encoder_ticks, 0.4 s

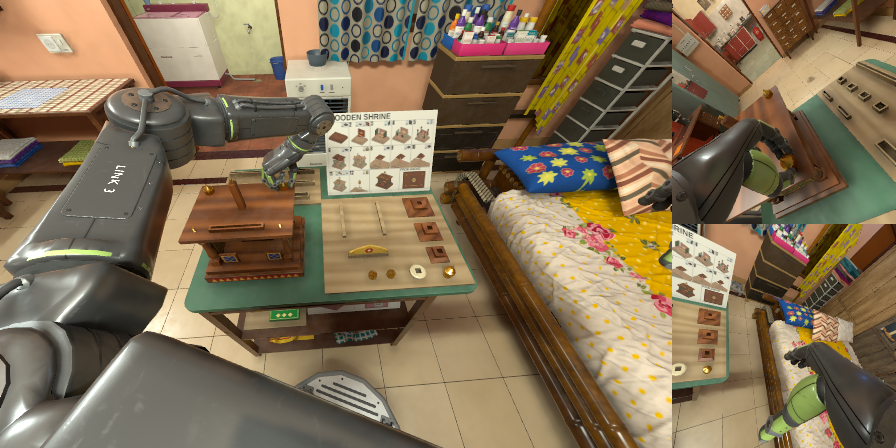R joints 102 73 -67 124 -101 101 -119, 410 -321 1182, 0 0 -100, 96 -26 0, 96, tips 15 -12 123, 21 106 124, 4 106 125, -13 107 122, -28 104 102. L joints 99 32 -113 70 85 -108 149, 535 322 982, 0 0 -100, 41 -91 0, 18, tips 15 -31 123, 24 -64 125, 6 -64 125, -10 -40 64, -21 -39 58. Torso joints 453. Base. Head 18 50. Camera 97 23 1417, 61 20 -77, 31 -95 0
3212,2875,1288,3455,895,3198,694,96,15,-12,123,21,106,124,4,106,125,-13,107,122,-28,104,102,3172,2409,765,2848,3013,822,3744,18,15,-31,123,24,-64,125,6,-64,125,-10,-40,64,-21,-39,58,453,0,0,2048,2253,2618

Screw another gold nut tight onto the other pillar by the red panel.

3212,2876,1288,3457,895,3198,695,96,15,-12,123,21,106,124,4,106,125,-13,107,122,-28,104,102,3206,2473,741,3005,2907,907,3598,2,17,-53,115,22,-52,122,6,-53,120,-10,-40,60,-20,-40,54,453,0,0,2048,2253,2617
